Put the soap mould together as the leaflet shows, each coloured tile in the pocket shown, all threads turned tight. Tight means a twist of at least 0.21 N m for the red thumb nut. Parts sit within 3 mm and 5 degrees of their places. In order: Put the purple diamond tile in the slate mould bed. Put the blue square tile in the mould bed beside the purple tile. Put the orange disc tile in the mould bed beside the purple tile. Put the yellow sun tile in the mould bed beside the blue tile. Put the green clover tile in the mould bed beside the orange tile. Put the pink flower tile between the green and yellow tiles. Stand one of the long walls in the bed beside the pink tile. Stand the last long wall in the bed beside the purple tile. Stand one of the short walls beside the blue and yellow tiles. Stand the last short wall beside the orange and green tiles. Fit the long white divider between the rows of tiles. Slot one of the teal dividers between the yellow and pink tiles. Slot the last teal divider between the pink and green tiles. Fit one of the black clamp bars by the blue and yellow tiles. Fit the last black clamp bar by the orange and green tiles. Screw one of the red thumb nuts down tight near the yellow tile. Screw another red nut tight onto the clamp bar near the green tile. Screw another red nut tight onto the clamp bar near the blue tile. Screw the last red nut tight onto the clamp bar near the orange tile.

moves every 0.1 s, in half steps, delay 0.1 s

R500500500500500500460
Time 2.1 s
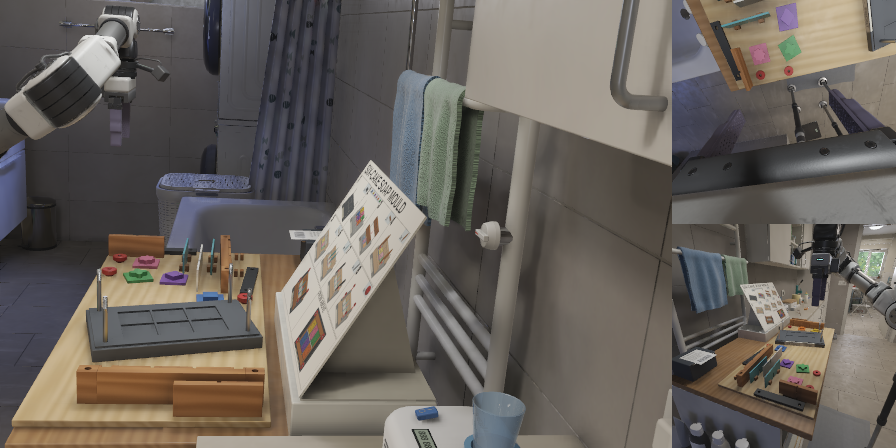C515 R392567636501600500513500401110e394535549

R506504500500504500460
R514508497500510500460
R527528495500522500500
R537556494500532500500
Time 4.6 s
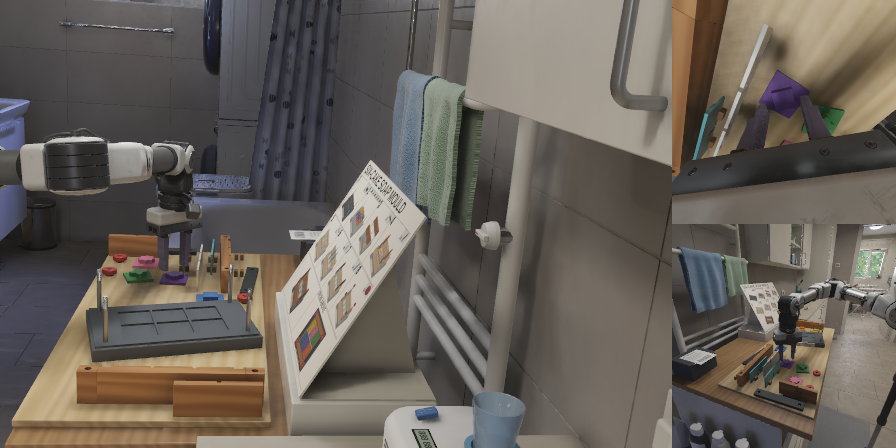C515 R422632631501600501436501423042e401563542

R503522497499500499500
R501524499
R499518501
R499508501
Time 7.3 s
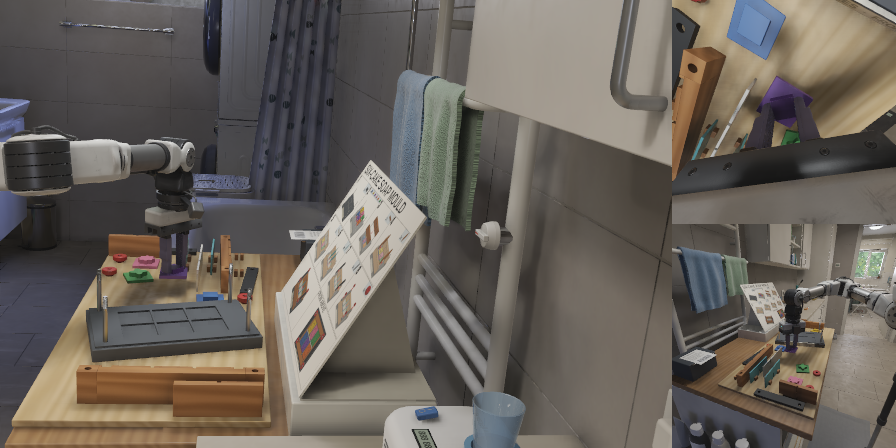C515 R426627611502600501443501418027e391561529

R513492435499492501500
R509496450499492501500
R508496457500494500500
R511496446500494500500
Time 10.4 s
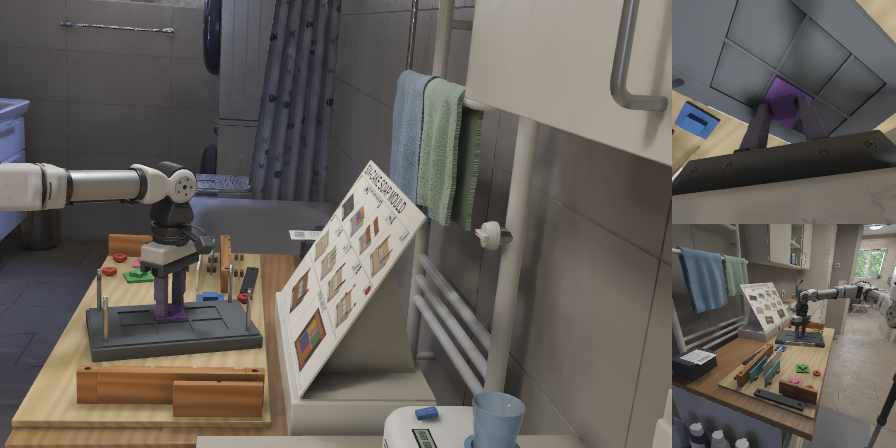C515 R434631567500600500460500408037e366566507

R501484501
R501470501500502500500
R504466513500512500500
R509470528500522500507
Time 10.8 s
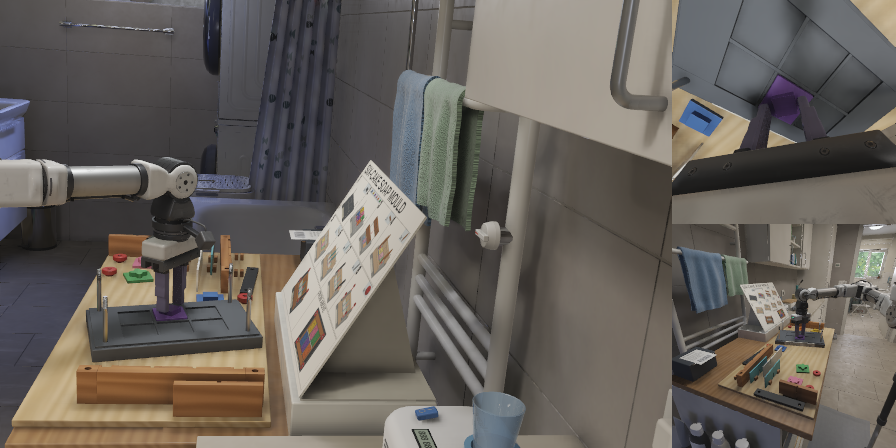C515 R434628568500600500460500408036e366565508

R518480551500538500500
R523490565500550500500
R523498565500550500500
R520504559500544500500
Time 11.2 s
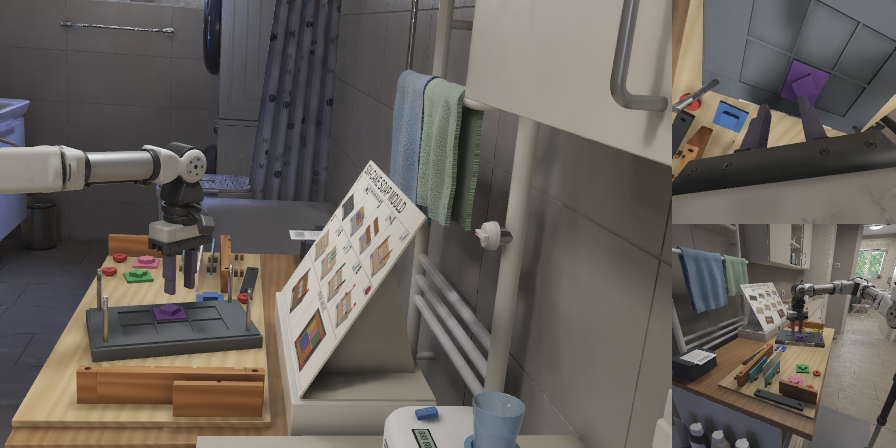C515 R437624577500600500438500421037e373561513

R516504546500536500500
R512504539500530500500
R515508548500538500500
R521514562501548499500
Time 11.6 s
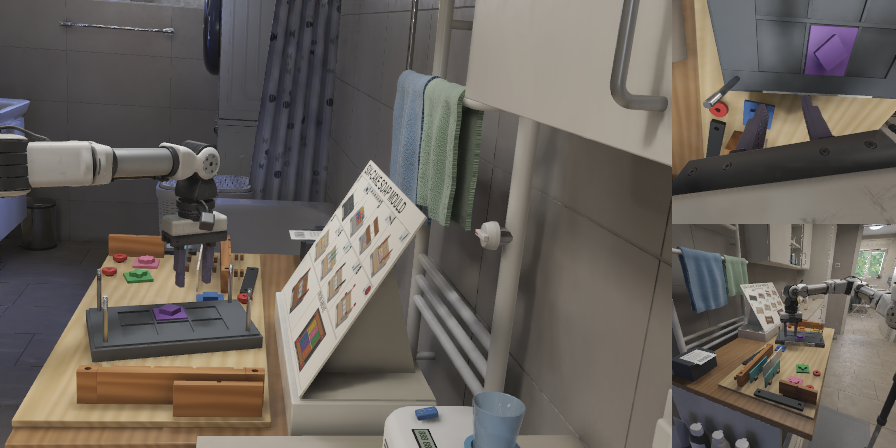C515 R441624587500600500419500441043e381560519

R523520568501550499500
R522524561500546500500
R515526542500532500500
R509526523500518500500
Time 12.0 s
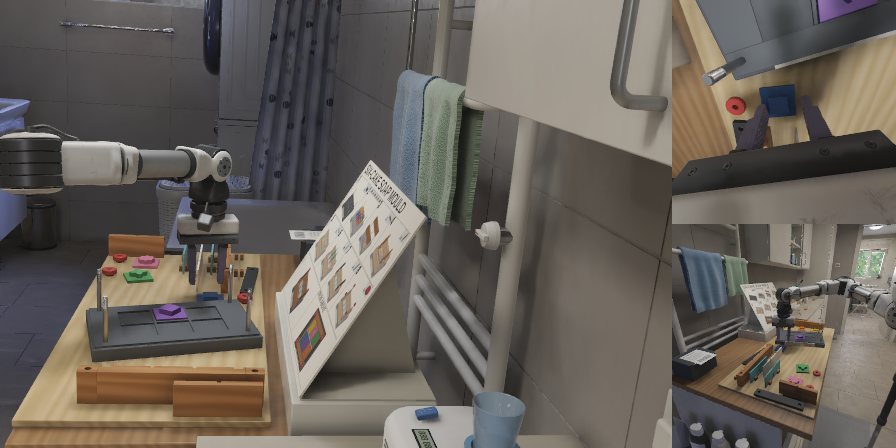C515 R445628600500600500404500471043e390560528

R503516508
hold
R500500500500500497500
hold
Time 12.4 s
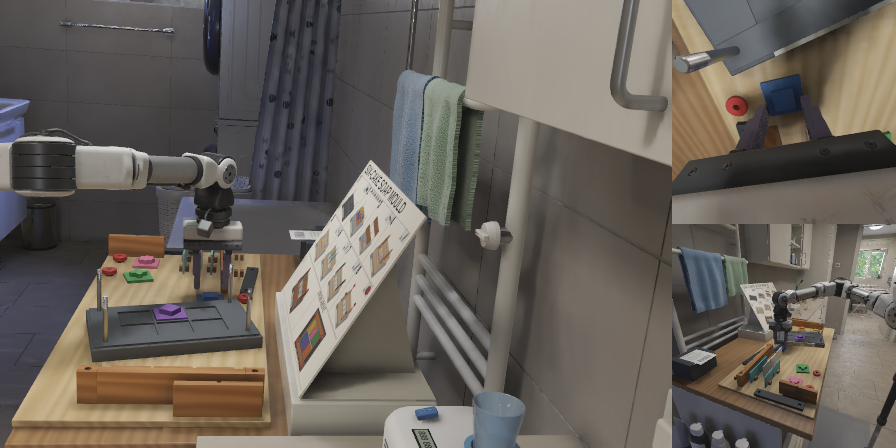C515 R446632603500600500402500479043e393562530

R500500500500500500500
hold
R500502500
R499510499
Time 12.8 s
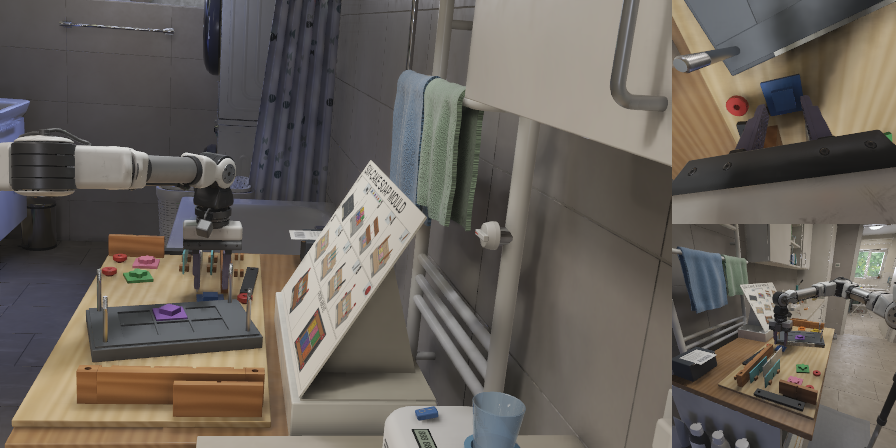C515 R446632603501600500402501479043e393562530

R500520497
R500524497
R501522499
R500512500
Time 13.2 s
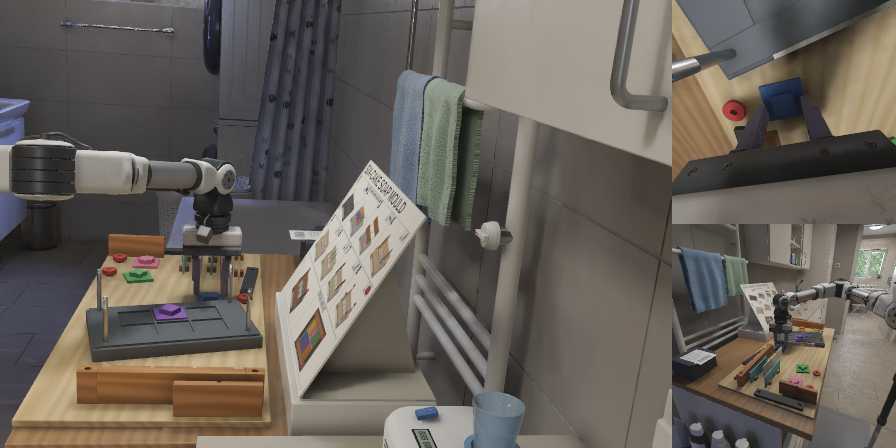C515 R446635603501600500402501479043e393563530

R500504500
hold
R500500500500502500460
R500500500500502500460
R500500500500500500460
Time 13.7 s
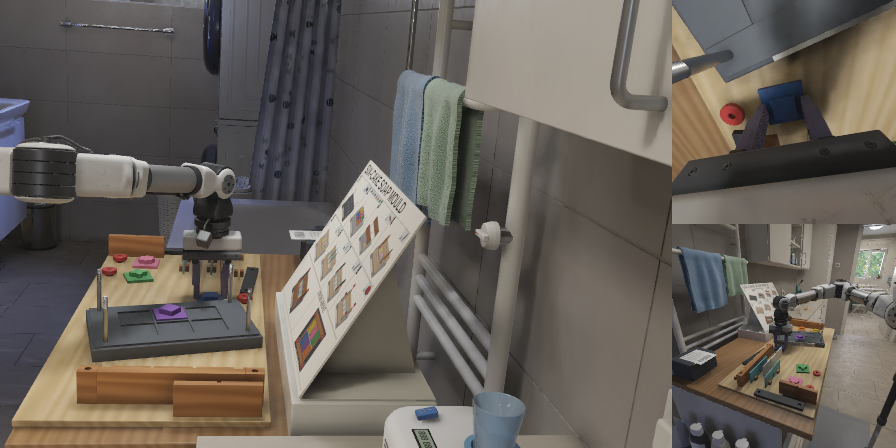C515 R446637603501600500402501480043e393564530

hold
R500500500500500500468
hold
hold
hold
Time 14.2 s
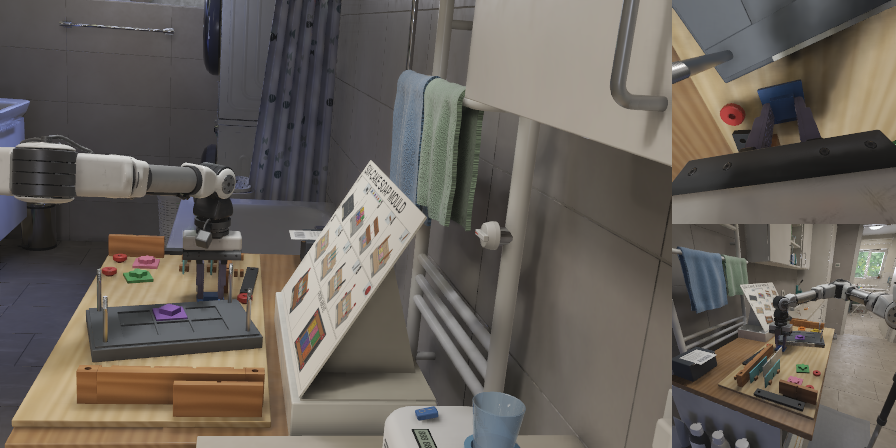C515 R446637603501600500402501480028e393564530

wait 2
R500482500
R500462500
R501436496
R501422493500498500500
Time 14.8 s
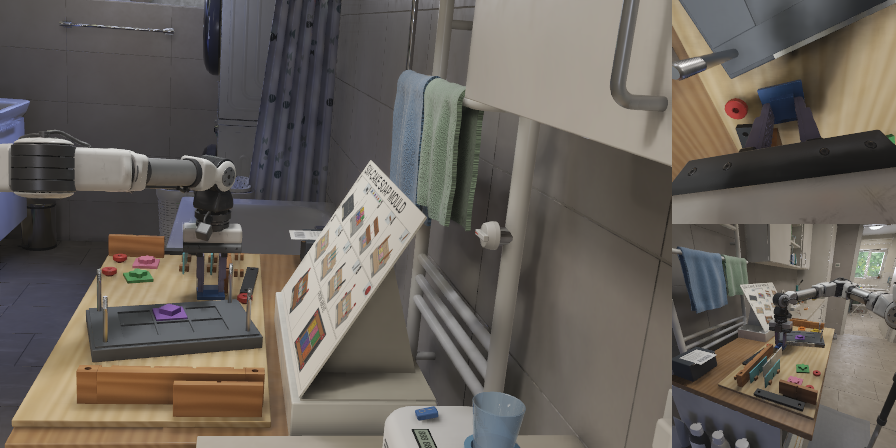C515 R446631603501600500402501480028e393562530

R501416487
R500422483499496501500
R501432476499496501500
R501442470500496500500
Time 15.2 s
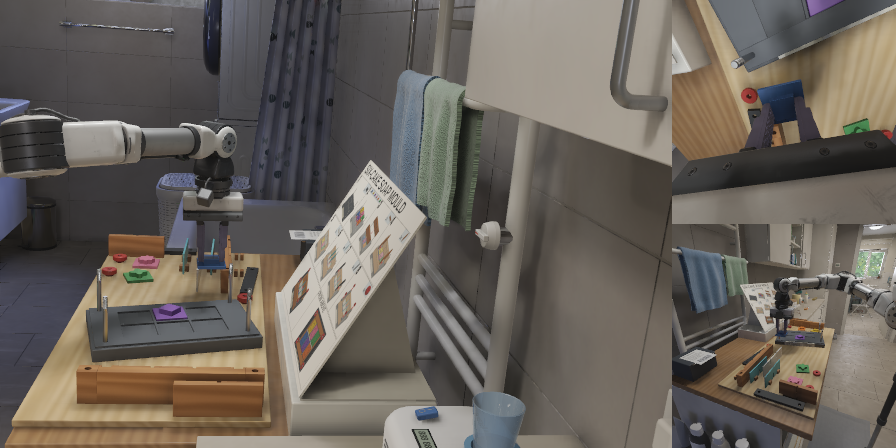C515 R446615600501600499402501478028e390554529

R502454463500494500500
R502466460500492500500
R504480456500492500500
R502492455500494500500
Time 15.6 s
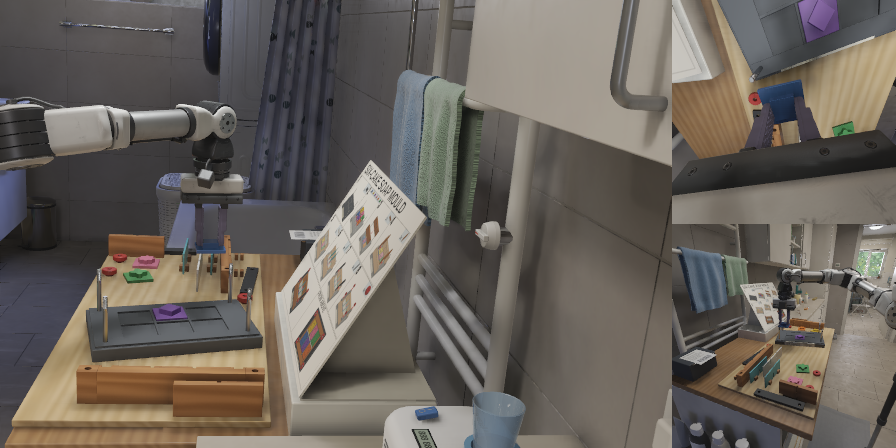C515 R447606592501600500404501474028e385550526

R502502455500494500500
R502510455499492501500
R502520455499492501500
R504532453500492500500
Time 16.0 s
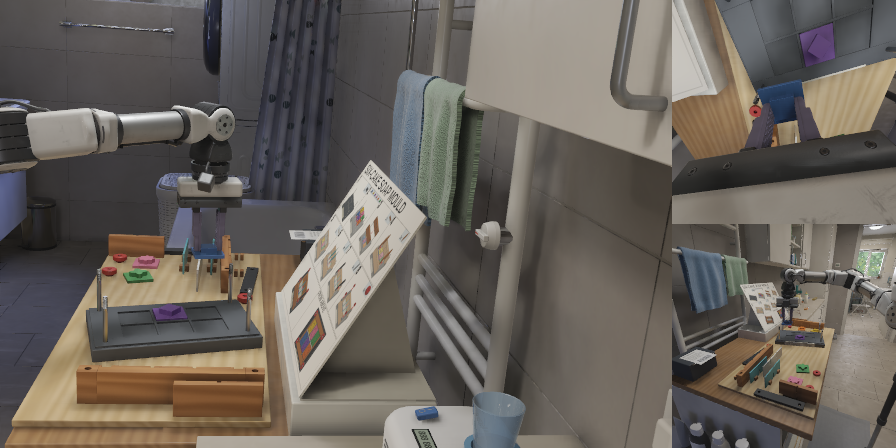C515 R447607583501600499405500468028e381552522

R502544458500494500500
R502552466500496500500
R501564476500496500500
R500570483
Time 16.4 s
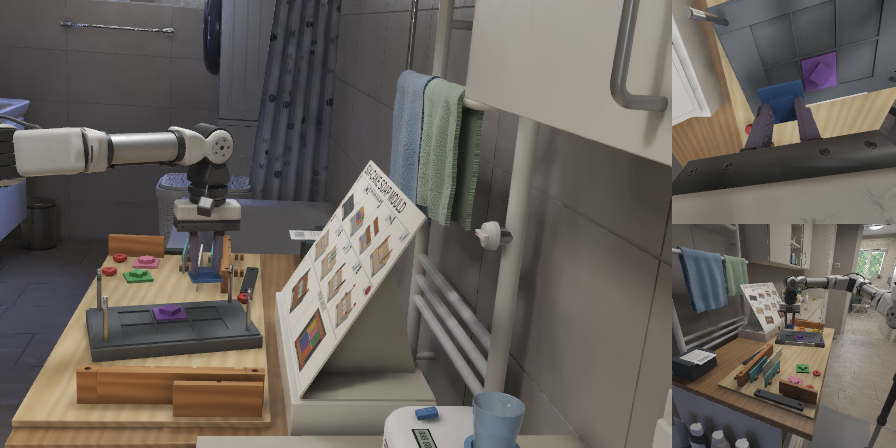C515 R448616575500600499406500465028e378557517

R500562492
R500546497
R500526500
hold
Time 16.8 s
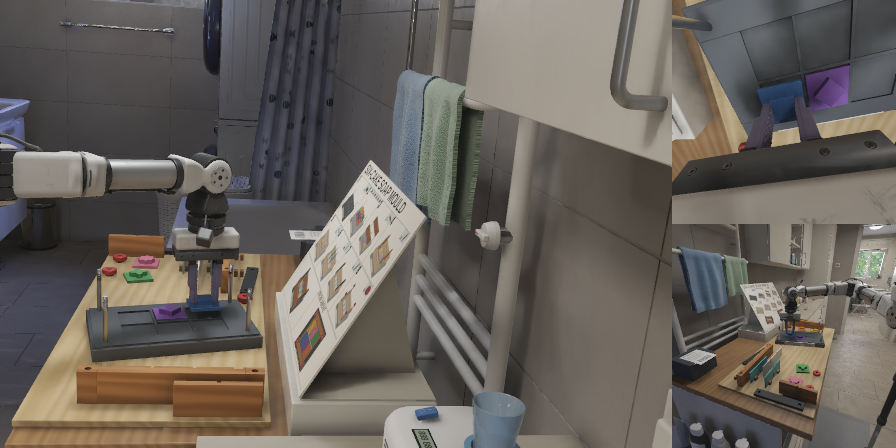C515 R448628573500600499407500464028e377563515

hold
hold
R500504500
R500508500
R500510500
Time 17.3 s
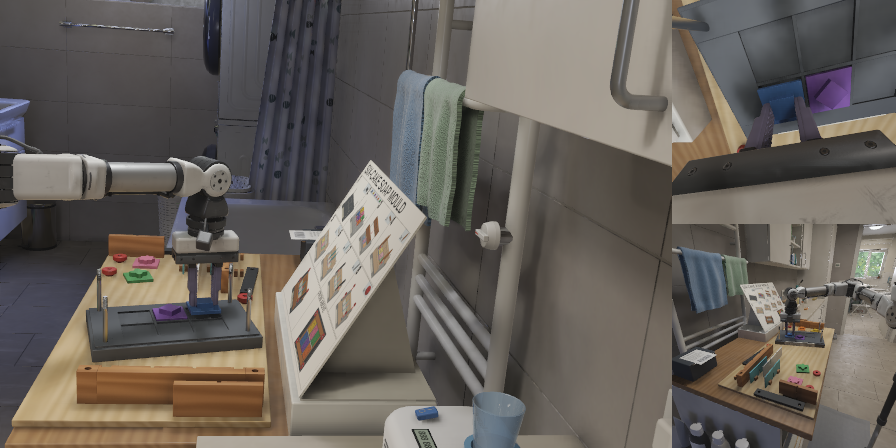C515 R448629573500600499407500464028e378563515

R500508500
R500508500
R500506500
R500504500
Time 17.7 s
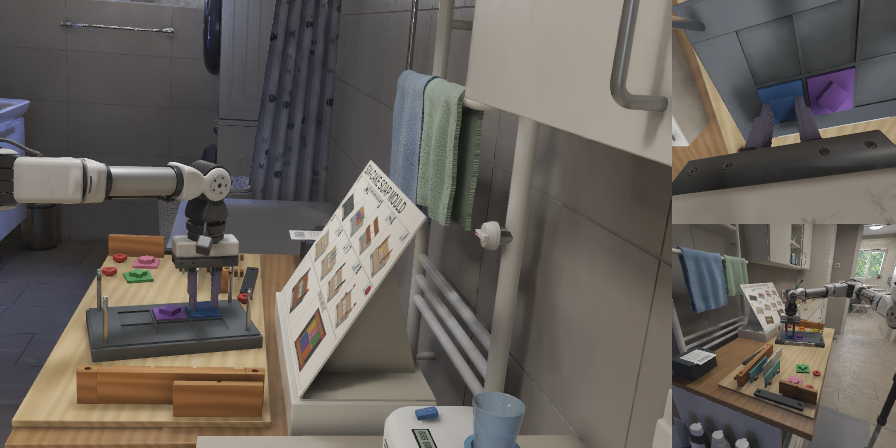C515 R448631573501600499407500464028e378564515

hold
hold
hold
R500500500500500500510
R500500500500500500509
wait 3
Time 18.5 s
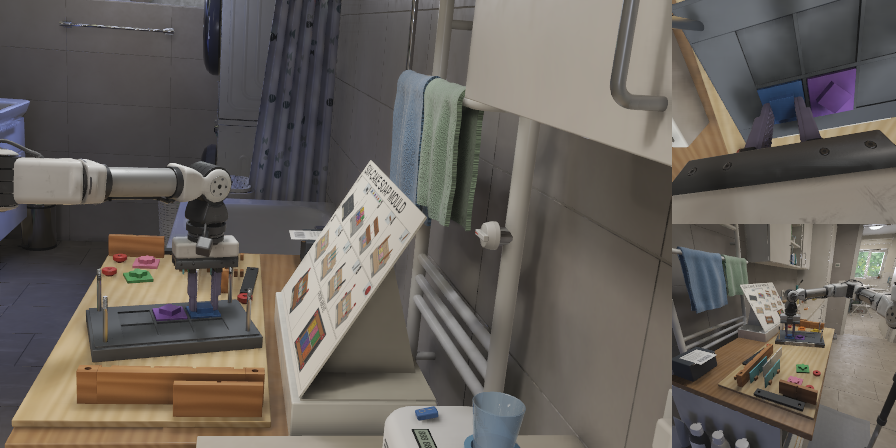C515 R448631573501600499407500464033e378565515

hold
R500492497
R501478493
R501468482
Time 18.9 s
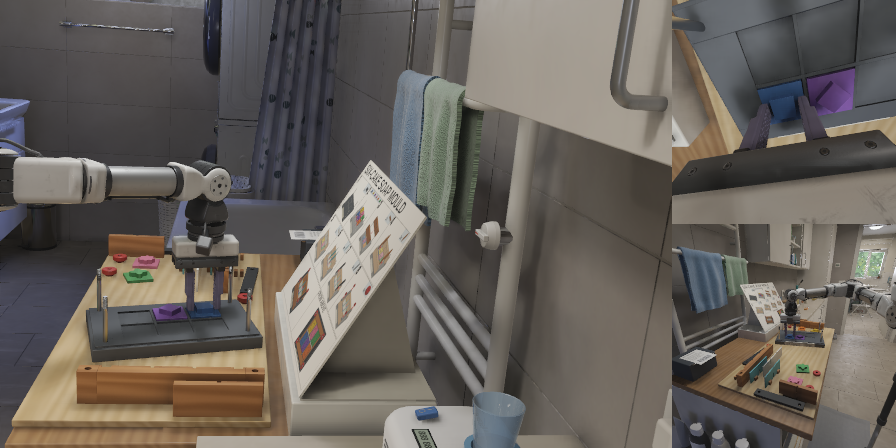C515 R448630572500600499407500464037e378564515

R502468466
R504476445500500500511
R506484425
R508492415
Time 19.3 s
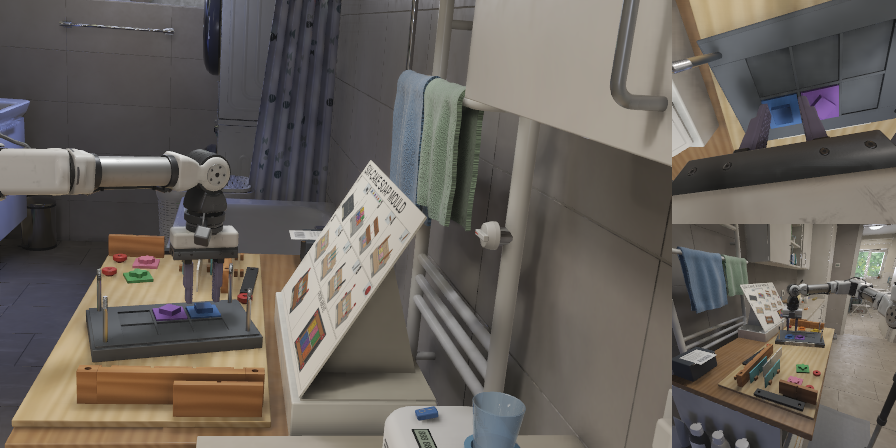C515 R449624564501600499407500464037e374562513

R507496409500502500500
R506500419
R505502441
R504504450500500500500
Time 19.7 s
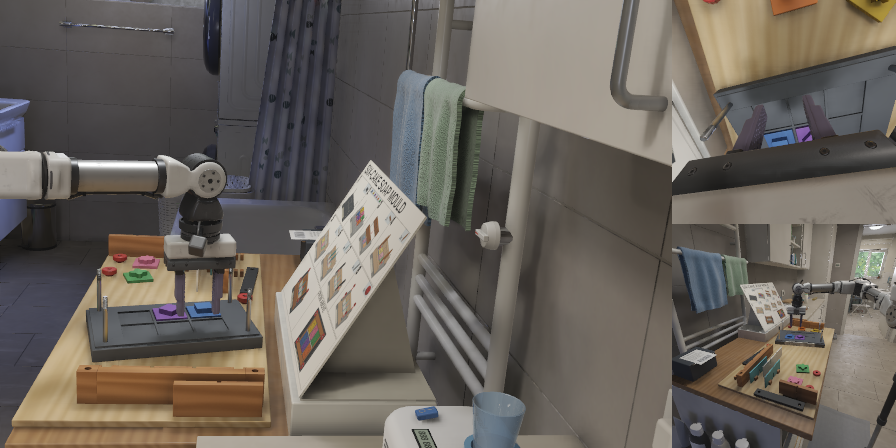C515 R450623546500600500406500465048e367562509

R505504446
R506506428
R506512411
R506518405
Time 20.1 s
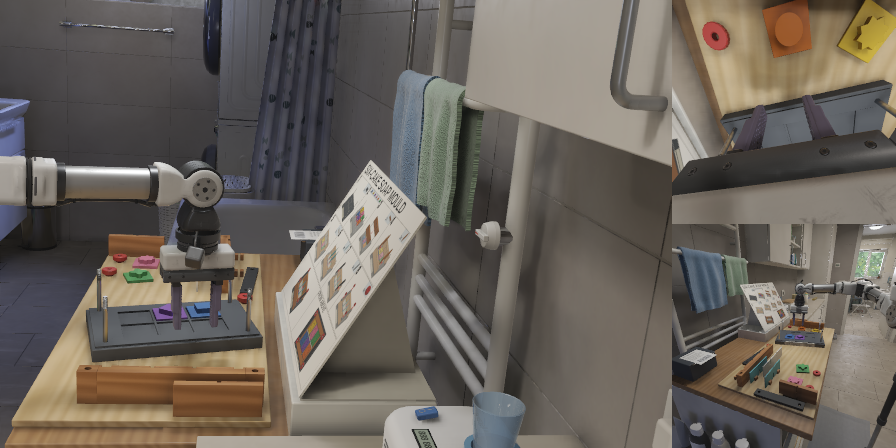C515 R451625534500600500406500465048e364563507

R508522415500502500500
R506526436
R504528459
R501524479499500499500
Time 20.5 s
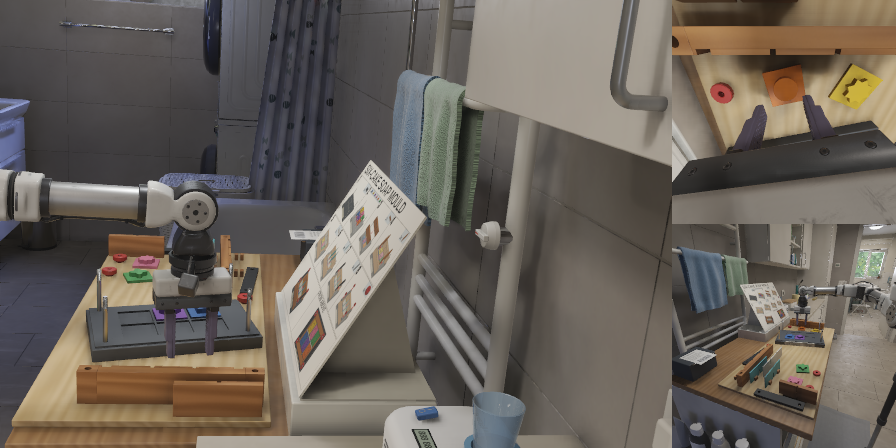C515 R452629517500600500406500465048e362567506

hold
hold
hold
hold
R499510499
